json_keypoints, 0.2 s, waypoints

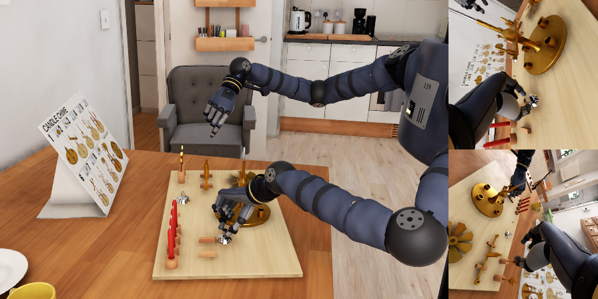R 626 -236 186, 43 3 -90, 9 99 8, 19, tips 15 23 124, 16 70 125, 7 43 75, -10 40 66, -21 39 59. L 587 97 42, 44 15 -88, -43 90 -7, 10, tips 15 -29 124, 16 -65 125, 6 -43 74, -10 -40 66, -21 -39 59. Base. Camera 582 1019 592, 1 -94 -35, -100 -1 1
{"right": {"points": [575.0, -240.0, 293.9, 624.8, -255.3, 184.1, 628.1, -217.0, 187.1], "thumb": [15.1, 23.3, 124.3], "index": [15.5, 70.4, 125.1], "middle": [6.5, 43.2, 74.7], "ring": [-9.6, 40.2, 65.6], "little": [-20.9, 39.0, 59.2]}, "left": {"points": [533.5, 79.3, 148.3, 580.3, 110.4, 41.2, 593.4, 83.1, 43.3], "thumb": [15.4, -29.0, 123.8], "index": [15.6, -65.2, 124.8], "middle": [6.1, -43.5, 73.8], "ring": [-9.8, -40.1, 65.7], "little": [-21.0, -39.4, 59.4]}, "base": [0.0, 0.0, 0.000]}

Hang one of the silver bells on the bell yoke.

{"right": {"points": [574.9, -239.3, 293.4, 624.7, -254.7, 183.6, 628.1, -216.3, 186.6], "thumb": [15.3, 23.0, 124.3], "index": [15.5, 70.5, 125.1], "middle": [6.4, 43.3, 74.6], "ring": [-9.7, 40.3, 65.5], "little": [-20.6, 39.1, 59.1]}, "left": {"points": [533.7, 79.0, 147.4, 581.4, 107.6, 40.5, 591.8, 86.8, 42.1], "thumb": [15.4, -35.0, 122.8], "index": [15.6, -59.2, 123.8], "middle": [6.1, -43.5, 70.8], "ring": [-9.8, -40.1, 62.7], "little": [-21.1, -39.4, 57.4]}}
